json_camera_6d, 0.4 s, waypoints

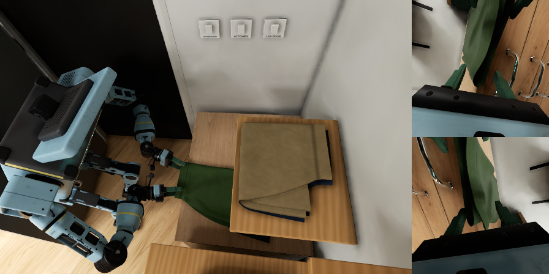R -134 269 1249, 98 -2 19, 16 -47 -87, 66. L -120 155 1314, 90 42 -5, -17 46 87, 63. Base. Camera 1817, -10 -51 -86
{"right": {"position": [-0.134, 0.269, 1.249], "rotation": [-0.107, -0.883, 0.458, 0.161, -0.470, -0.868], "gripper": 0.066}, "left": {"position": [-0.120, 0.155, 1.314], "rotation": [-0.393, 0.778, -0.491, -0.167, 0.465, 0.870], "gripper": 0.063}, "base": [0.000, 0.000, 0.000]}

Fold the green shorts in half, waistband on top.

{"right": {"position": [-0.133, 0.269, 1.248], "rotation": [-0.107, -0.882, 0.460, 0.160, -0.472, -0.867], "gripper": 0.006}, "left": {"position": [-0.119, 0.154, 1.313], "rotation": [-0.393, 0.778, -0.491, -0.159, 0.468, 0.869], "gripper": 0.003}, "base": [0.000, 0.000, 0.000]}
